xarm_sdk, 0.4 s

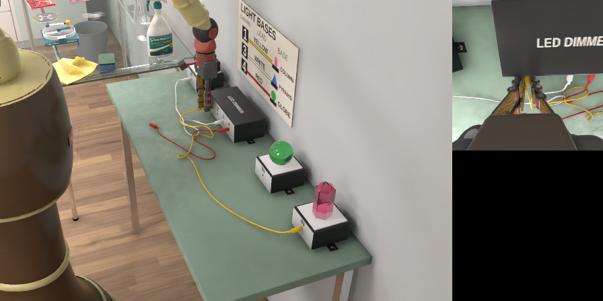R 580 408 43, -1 0 -100, 31 -95 0, 11. Base. Camera 504 -1249 1026, 7 81 -58, 100 -8 1
arm.set_servo_cartesian([580.1, 408.0, 43.4, -179.9, 0.3, 17.8])
arm.set_gripper_position(70)
base.move(0.0, 0.0, 0.0)

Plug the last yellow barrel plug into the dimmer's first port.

arm.set_servo_cartesian([583.2, 409.3, 43.3, -179.8, -0.4, 17.7])
arm.set_gripper_position(0)
base.move(0.2, 0.0, 0.0)
